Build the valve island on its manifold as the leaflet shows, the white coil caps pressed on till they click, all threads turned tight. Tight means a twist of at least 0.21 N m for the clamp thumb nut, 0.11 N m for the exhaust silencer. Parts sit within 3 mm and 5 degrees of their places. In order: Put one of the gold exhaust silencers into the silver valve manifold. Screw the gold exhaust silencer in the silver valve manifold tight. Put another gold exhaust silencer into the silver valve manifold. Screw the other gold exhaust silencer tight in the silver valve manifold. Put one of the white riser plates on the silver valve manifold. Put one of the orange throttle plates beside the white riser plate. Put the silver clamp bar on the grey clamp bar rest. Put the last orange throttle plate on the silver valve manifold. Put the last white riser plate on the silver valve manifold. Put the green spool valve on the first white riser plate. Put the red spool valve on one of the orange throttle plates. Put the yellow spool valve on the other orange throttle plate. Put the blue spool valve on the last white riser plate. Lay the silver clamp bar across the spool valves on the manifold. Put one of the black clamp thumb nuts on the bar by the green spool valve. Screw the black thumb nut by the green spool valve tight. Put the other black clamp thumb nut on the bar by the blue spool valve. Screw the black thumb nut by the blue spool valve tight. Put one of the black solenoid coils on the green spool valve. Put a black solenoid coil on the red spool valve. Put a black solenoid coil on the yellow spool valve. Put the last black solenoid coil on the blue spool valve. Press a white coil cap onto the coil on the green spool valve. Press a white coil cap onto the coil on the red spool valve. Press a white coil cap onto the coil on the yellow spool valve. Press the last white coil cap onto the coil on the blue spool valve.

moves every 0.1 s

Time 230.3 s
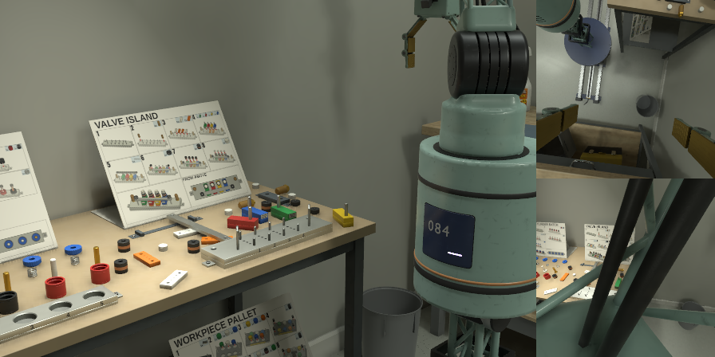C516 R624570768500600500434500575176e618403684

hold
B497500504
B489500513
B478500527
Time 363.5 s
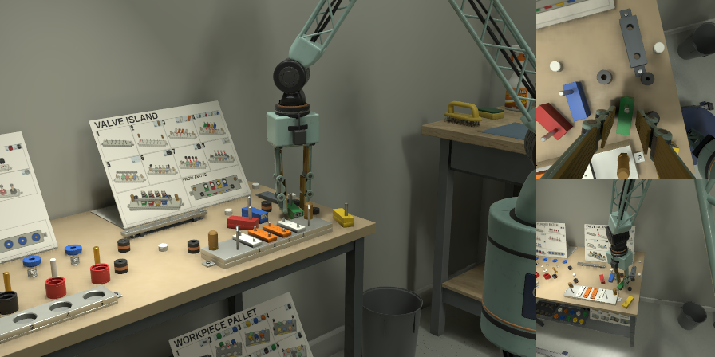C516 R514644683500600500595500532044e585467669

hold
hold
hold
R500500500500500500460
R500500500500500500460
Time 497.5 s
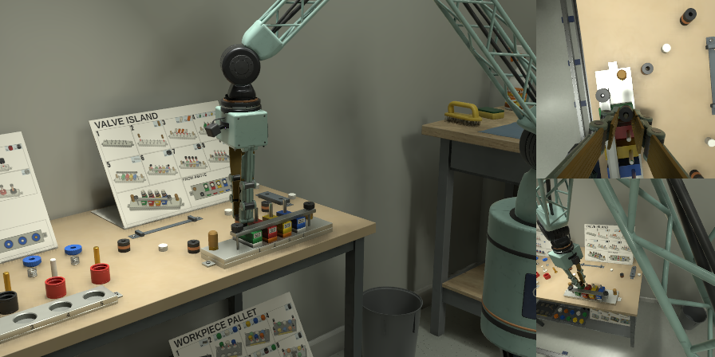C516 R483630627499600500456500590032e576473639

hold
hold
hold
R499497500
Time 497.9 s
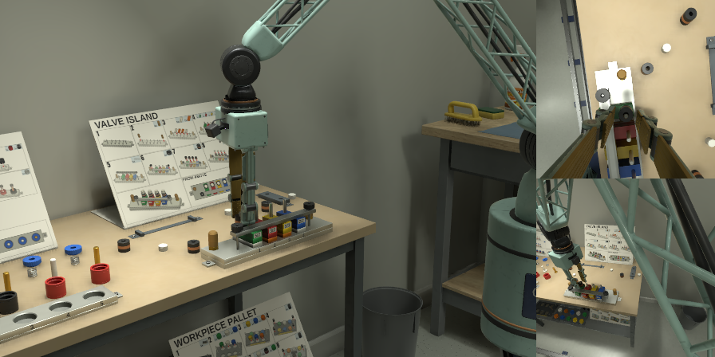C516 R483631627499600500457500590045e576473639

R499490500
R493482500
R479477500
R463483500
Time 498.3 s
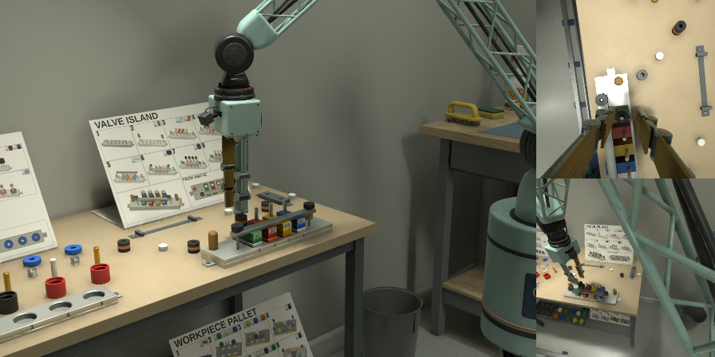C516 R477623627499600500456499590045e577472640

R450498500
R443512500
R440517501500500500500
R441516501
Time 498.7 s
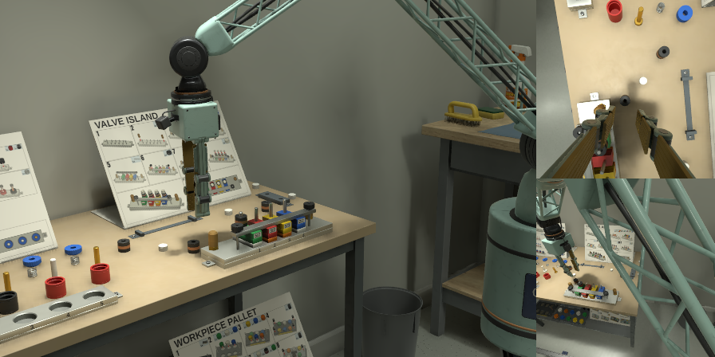C516 R457625627501600500456500590045e560486639

R441516500
R441517499
R441517500
R442517500
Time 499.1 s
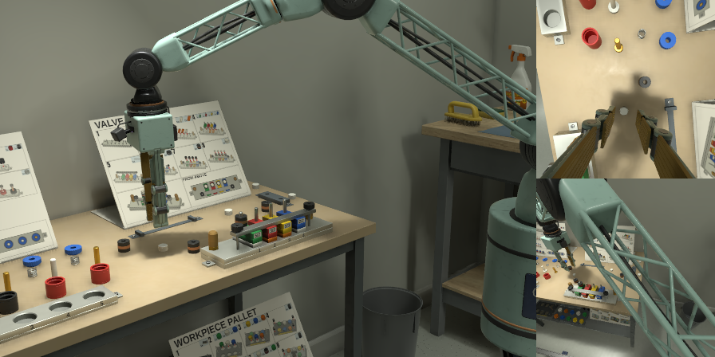C516 R433631627502600500456501590045e542508639

R445516500
R453515500
R467511500
R481506500
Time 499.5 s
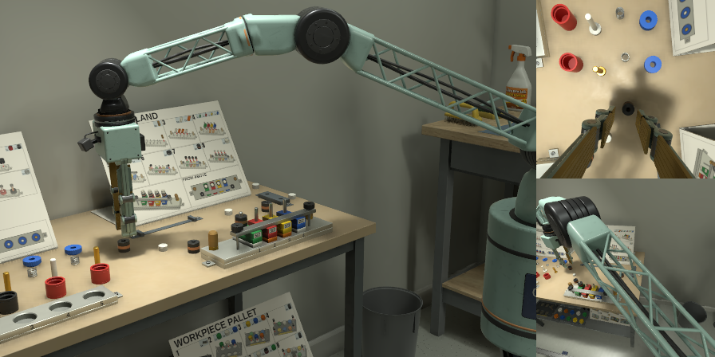C516 R413637627502600500456501590045e528531638

R492502500
hold
hold
hold
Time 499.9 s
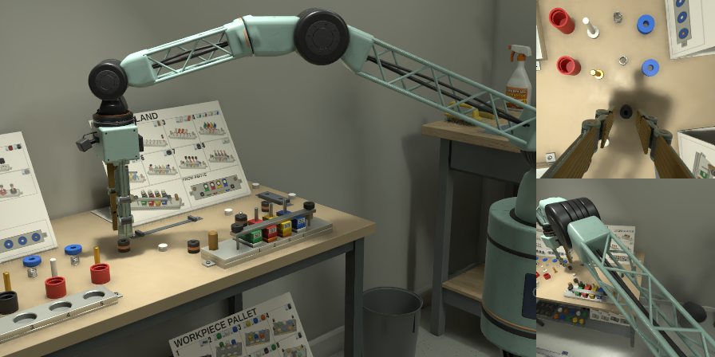C516 R412637627500600500456500590045e528532638

R500504501
R500508501
R500514501
R500517500
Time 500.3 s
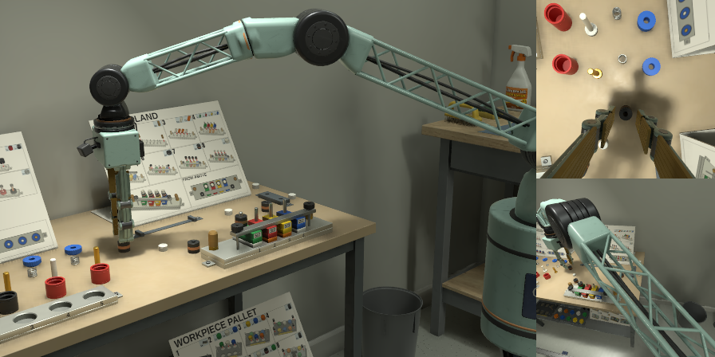C516 R412640627500600500456500590045e527532638

R499516500
R499510500
R500504500
hold
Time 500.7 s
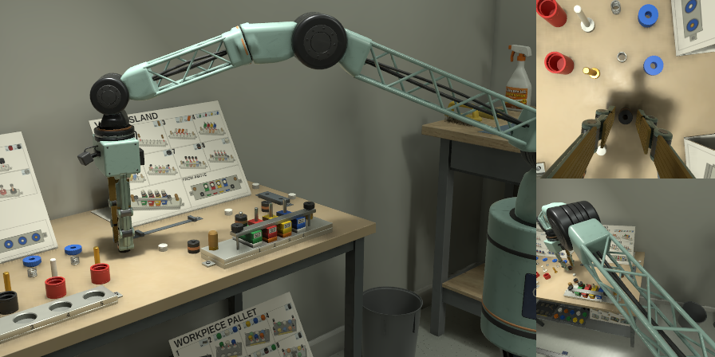C516 R412645627500600500456500590045e527534638

hold
R500500500500500500460
R500500500500500500460
R500500500500500500460
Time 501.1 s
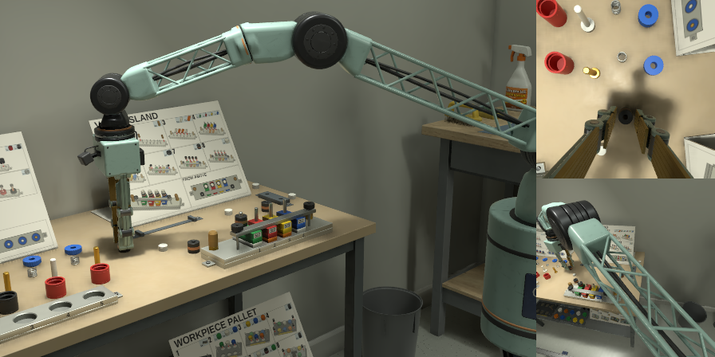C516 R412645627500600500456500590038e527534638

R500500500500500500461
hold
hold
R501499501
R505493501
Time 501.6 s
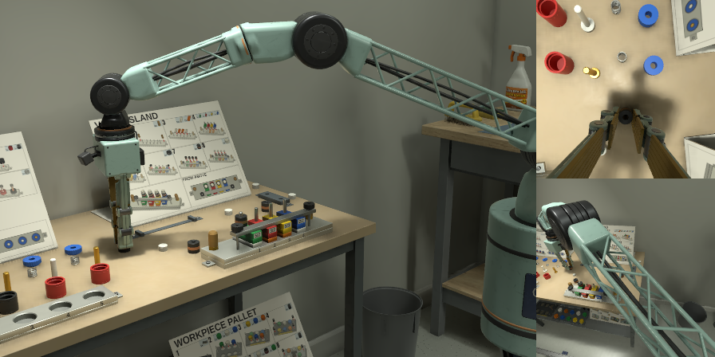C516 R412645627500600500456500590028e527534638

R512487501
R526482502
R540483503
R550481504
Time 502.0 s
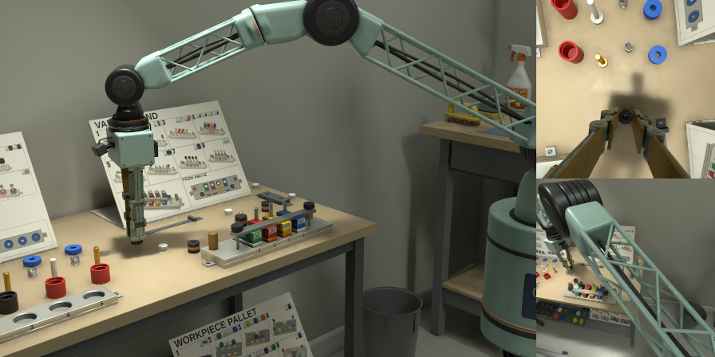C516 R422640628498600500456499590028e535518639

R554479504
R558478505
R560477505
R562478505
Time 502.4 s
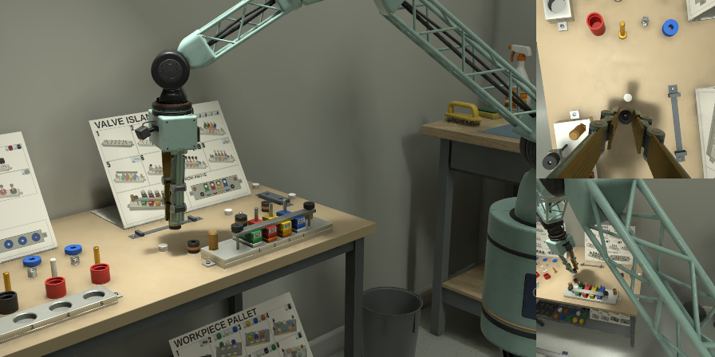C516 R443632630497600500456499590028e554493641

R562478505
R562478505
R562477505
R559480505
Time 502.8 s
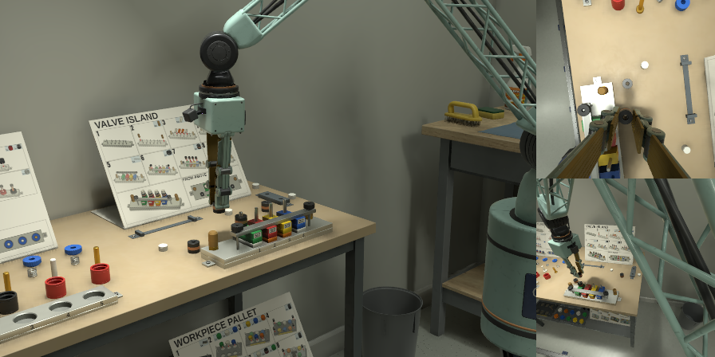C516 R472622632496600500456499590028e574474643

R556485504
R543494503
R522503502
R505509501
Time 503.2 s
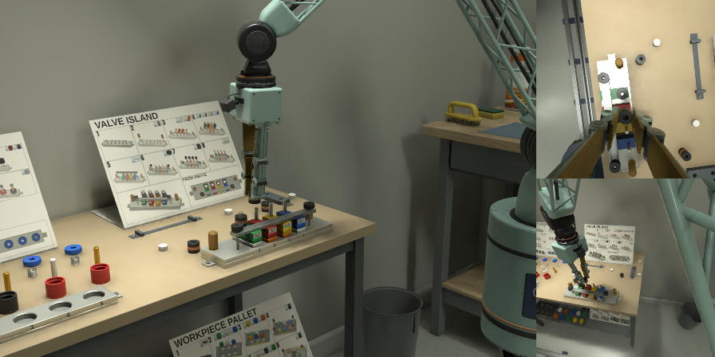C516 R490618634497600500456499590028e588464644

hold
hold
hold
hold
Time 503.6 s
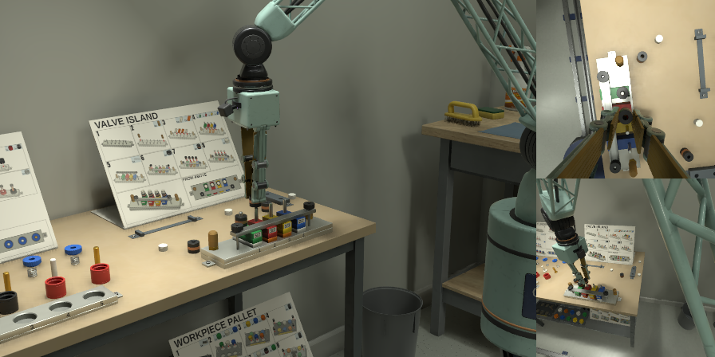C516 R490620634500600500456500590028e585466644

hold
R501501499
R501502499
R501504500
R500505500
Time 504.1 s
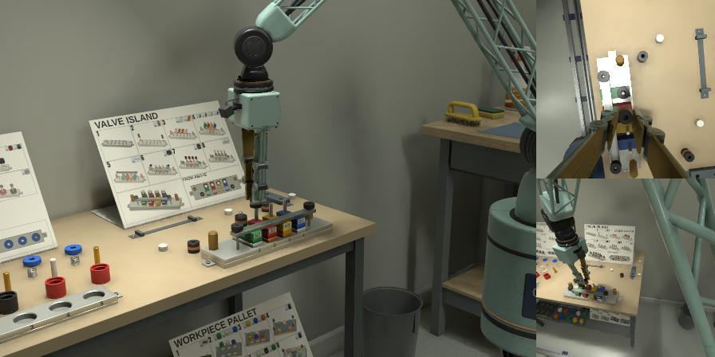C516 R490621634500600500456500590028e585466643

R500505500
R500505500
R500506500
R500506500
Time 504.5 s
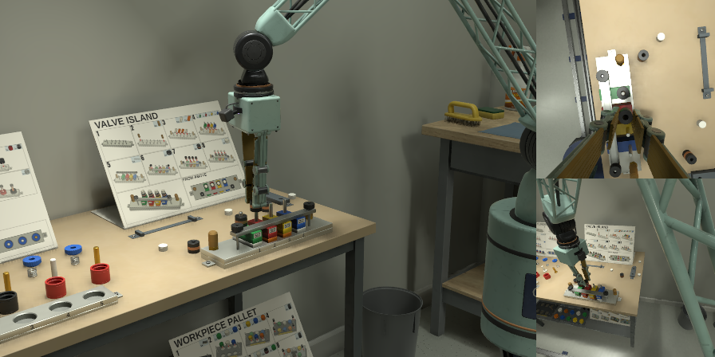C516 R490624634500600500456500590028e584467643

R500505500
R500505500
R500505500
R500505500
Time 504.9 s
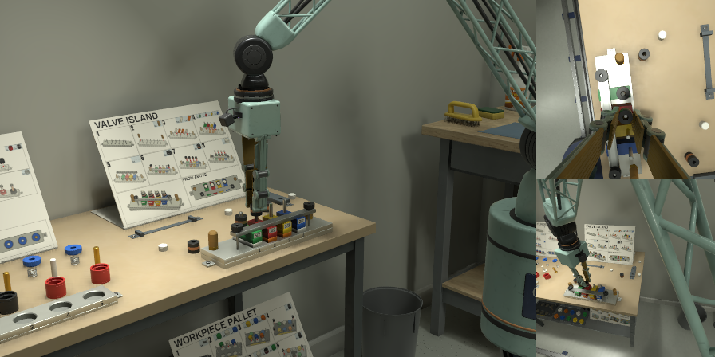C516 R491626634500600500456500590028e583468643

R500505500
R499506500
R500505500
R500505500
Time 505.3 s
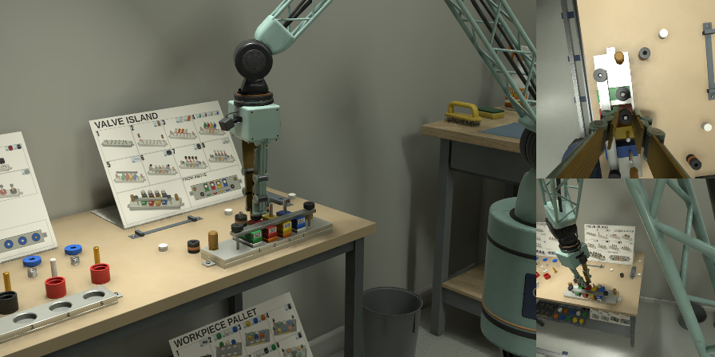C516 R490629634500600500456500590028e581469643

R500505500
R500505500
R500503500
hold
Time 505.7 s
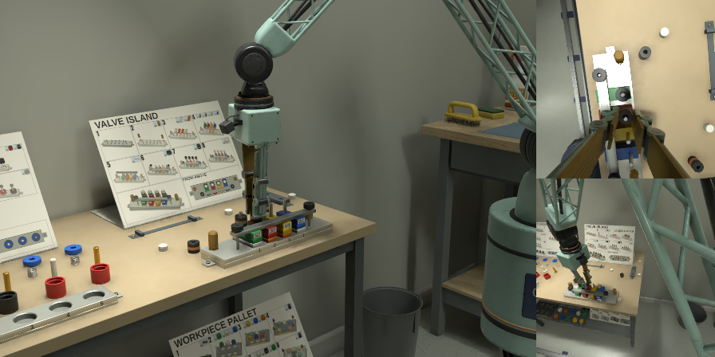C516 R490630634499600500456500590028e580469643

hold
R500502500500500500517
hold
hold
hold
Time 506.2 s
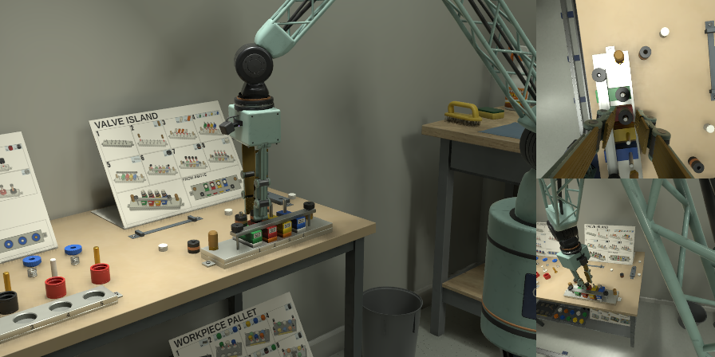C516 R490631634499600500456500590045e580469643

hold
hold
R500496500
R499487500
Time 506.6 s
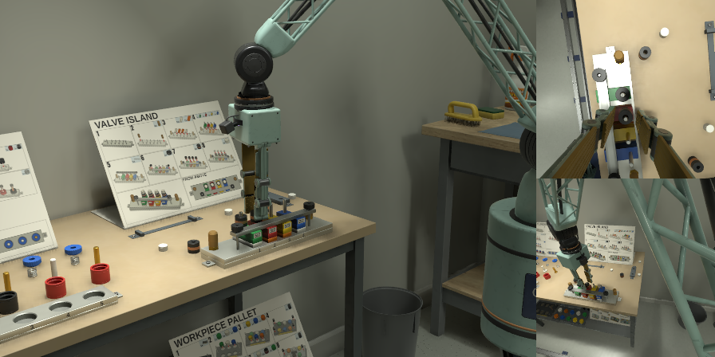C516 R490630634500600500456500590045e581469643

R491479498500503500500
R475476493500510500500
R458483488500517500500
R445497485500522500500
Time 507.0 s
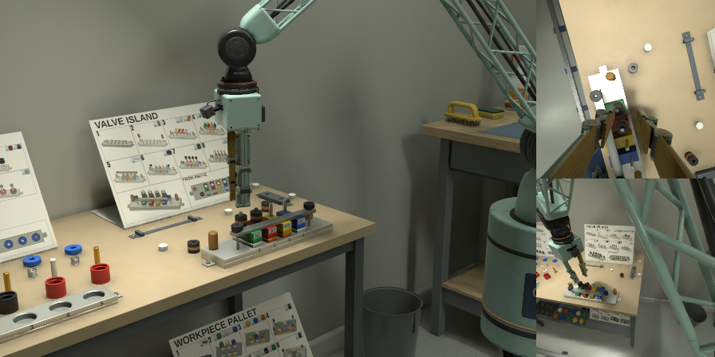C516 R478621630499600500473500596045e579470642

R440510484500525500500
R441518484499526500500
R451523487499522501500
R466532492499512502500
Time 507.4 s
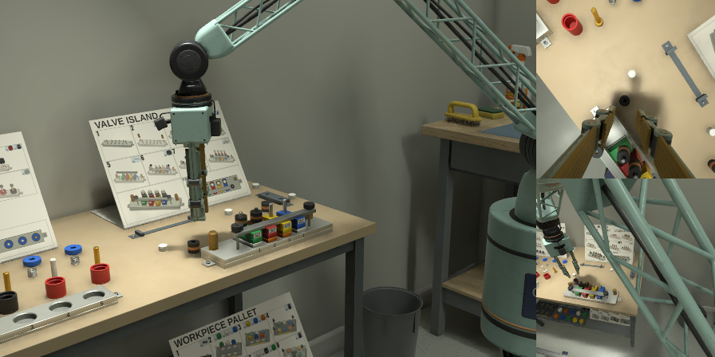C516 R456629625502600500506500600045e560487638

R483533495500504503500
R493524498
R498512499
R500505500
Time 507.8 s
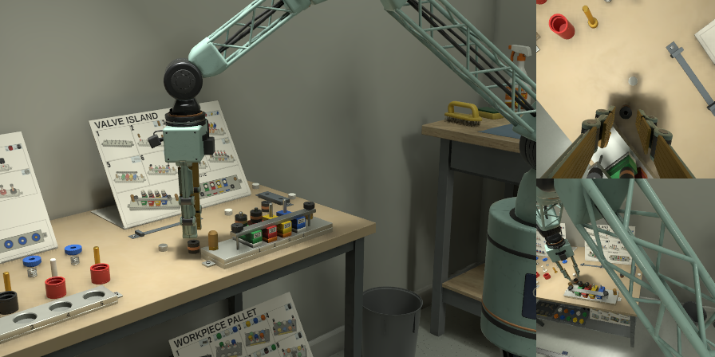C516 R453637624500600500507500600045e554493637

hold
hold
hold
R501503501
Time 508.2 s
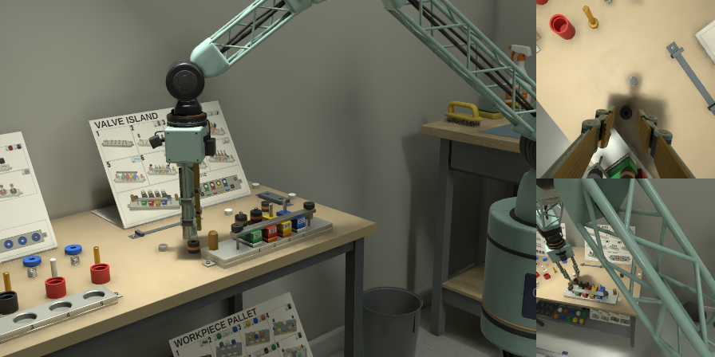C516 R453638624499600500507500600045e554493637

R501508501
R500514500
R500517500
R501515500
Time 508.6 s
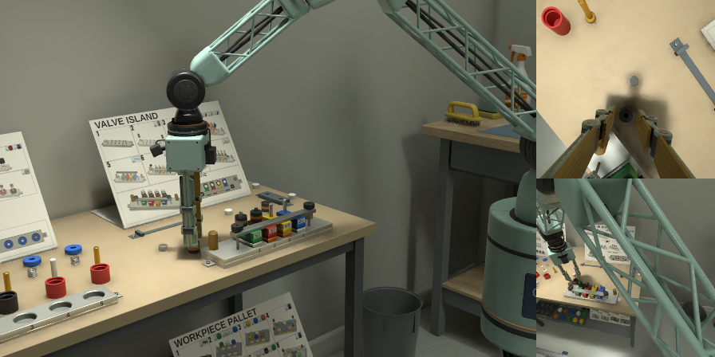C516 R453642624500600500507500600045e553495637

R501510500
R500504500
R499501500
hold
hold
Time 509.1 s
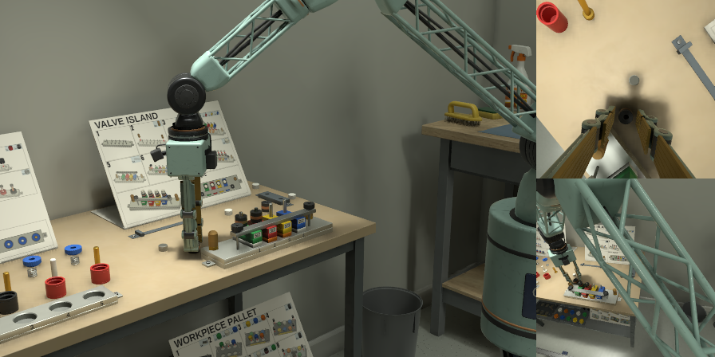C516 R454645624499600500507500600045e552496637

R500500500499500500460
R500500500499500500460
R500500500500500500460
R500500500500500500464
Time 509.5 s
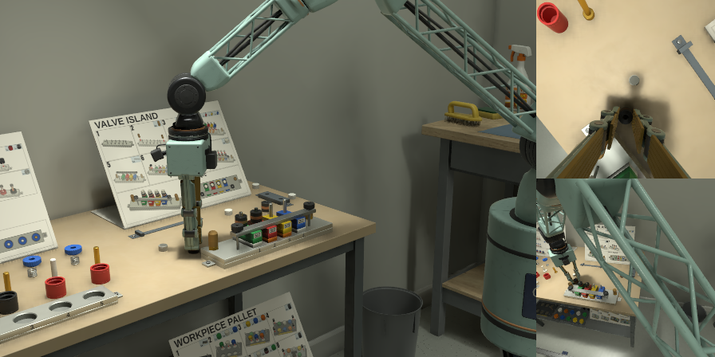C516 R454645624499600500507500600028e552496637

R500500500
hold
R500499500
R501491501
R505481502
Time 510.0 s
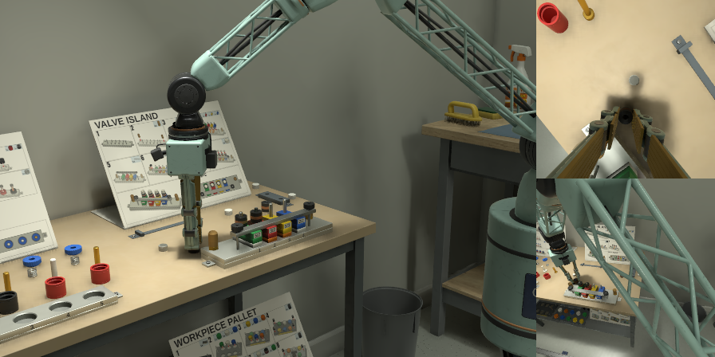C516 R454645624500600499507501600027e552495637

R519469507500497500500
R533462513500494500500
R544457517500493499500
R547457518501492498500
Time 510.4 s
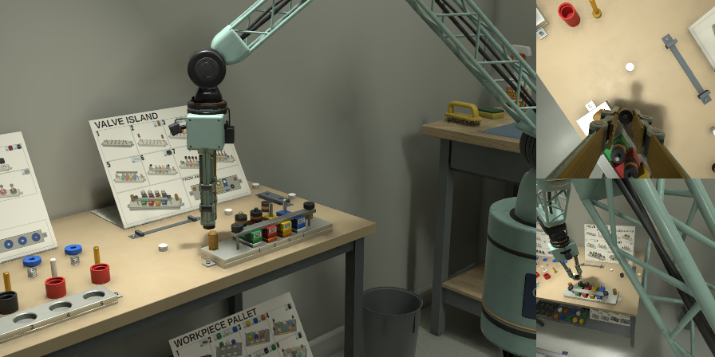C516 R463632628497600499501501600027e566480641

R549458518501492497500
R548458518501492497500
R549459519501492497500
R548464518501492497500
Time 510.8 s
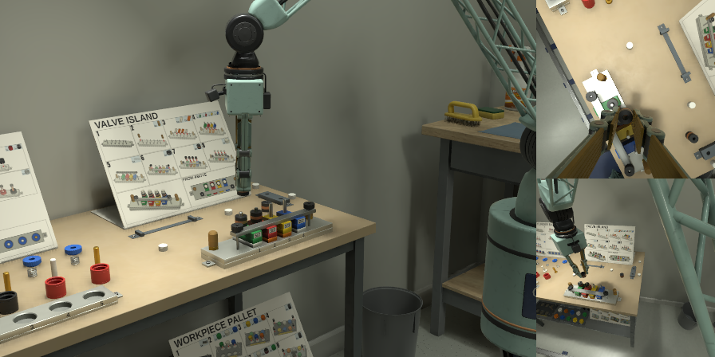C516 R486612637497600499488500599027e588464645

R540486515501493496500
R530510511501495496500
R515529506
R505532502
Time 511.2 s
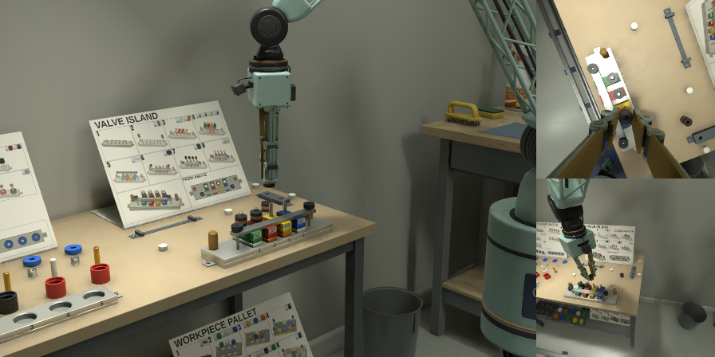C516 R499611641499600500481500598027e596459648

R500526500
R500516500
R501506500
hold
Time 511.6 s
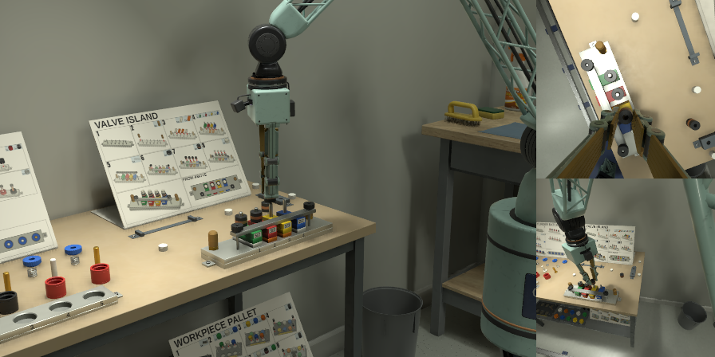C516 R499621642500600500481500598027e591462647

hold
hold
hold
R500501500
R500502500
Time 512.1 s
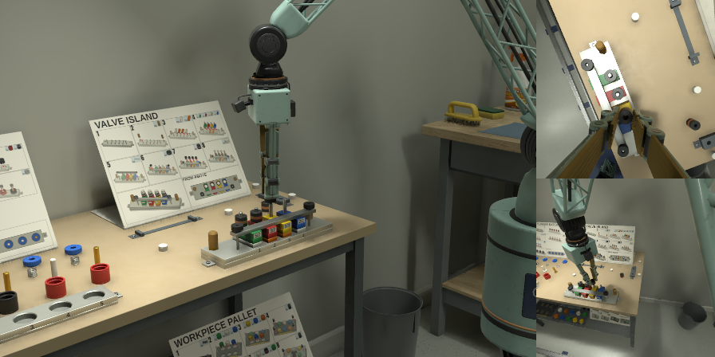C516 R499620642500600500481500598027e591462647

R500503500500500501500
R501504500
R501505500
R500506500
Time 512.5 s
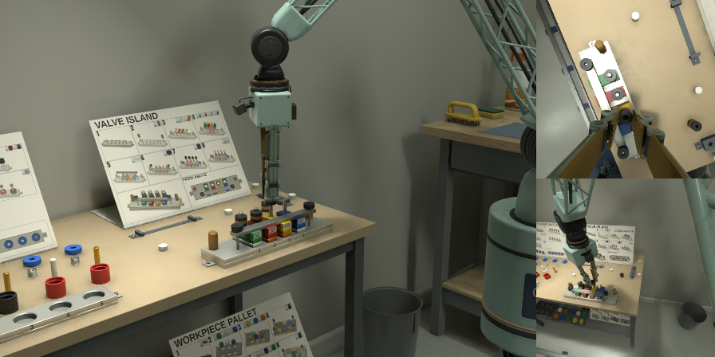C516 R499622641499600500481500598027e591462647

R500506500
R500506500
R500505500
R500505500
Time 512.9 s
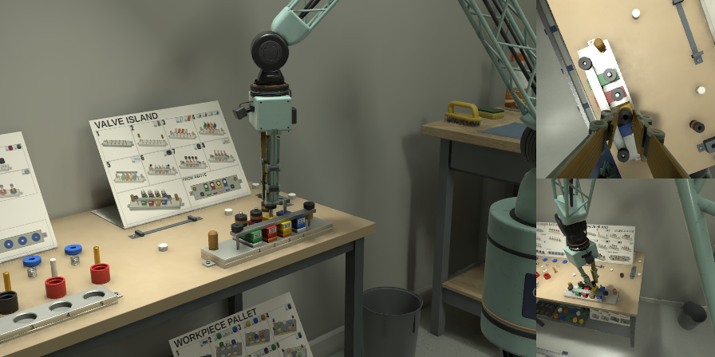C516 R499624641499600500481500598027e589463647

R500505500
R500505500
R500506500
R500506500
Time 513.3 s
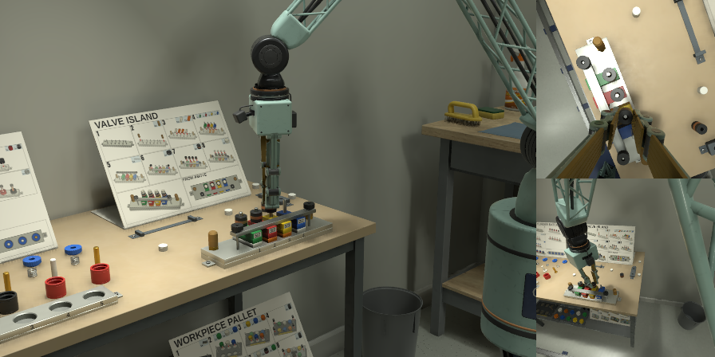C516 R499627641499600500481500598027e588464647

R499506500
R499505500
R500505500
R500504500
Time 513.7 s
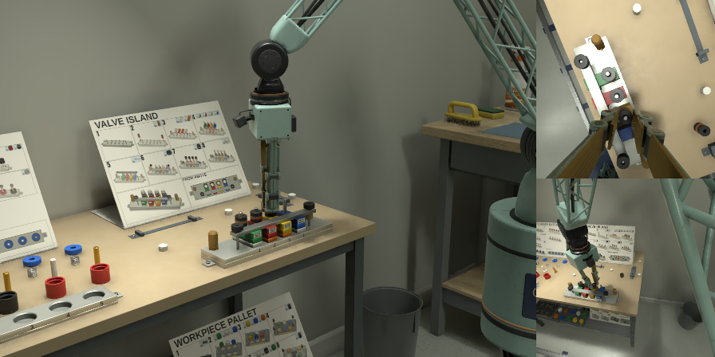C516 R499629641499600500481500598027e587465647

R500503500
R500502500
hold
hold
R500501500500500500517
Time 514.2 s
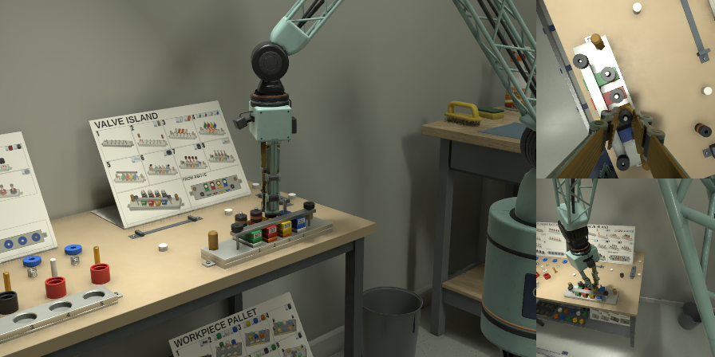C516 R499630641499600500481500598027e586465647

hold
hold
hold
R500500500
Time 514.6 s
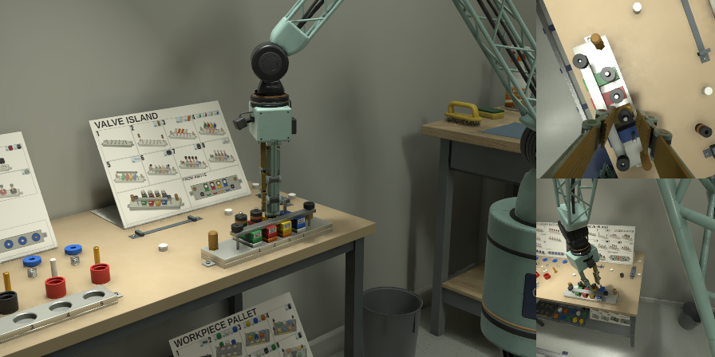C516 R499631641499600500481500598045e586465647

hold
R500496501
R500489501
R500482509500501500500
R498478523500503500500
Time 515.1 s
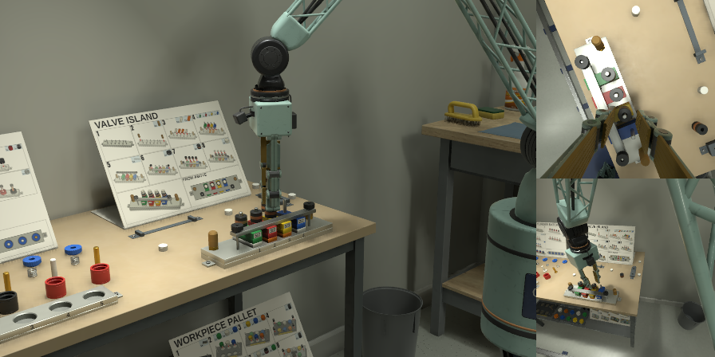C516 R499626643499600500481500598045e589464648

R497485538499505500500
R497500549499507499500
R496514555500508499500
R496518557501508499500
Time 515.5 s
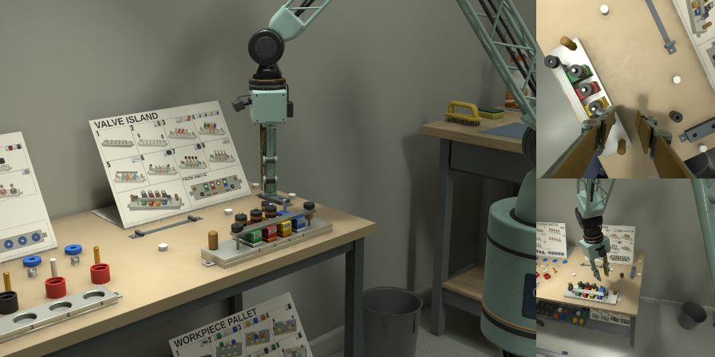C516 R498625662500600498490502600045e588464658

R496517557501508500500
R496517558502508500500
R496517555502508500500
R497518550502507501500
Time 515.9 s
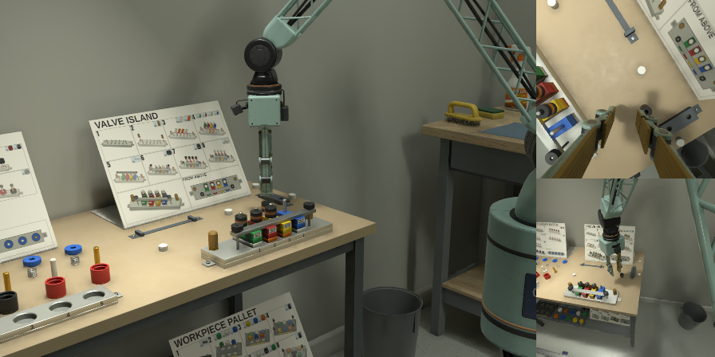C516 R496631683500600498501502600045e582469670

R498517538502505501500
R499514519502503500500
R499509505
hold
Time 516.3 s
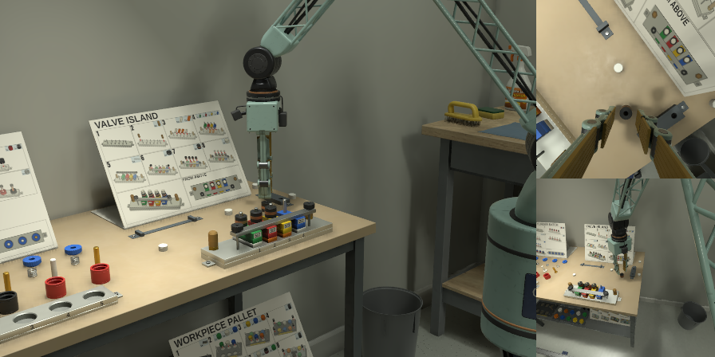C516 R495638696500600498507502600045e579472676

R500501500
hold
hold
R500503500
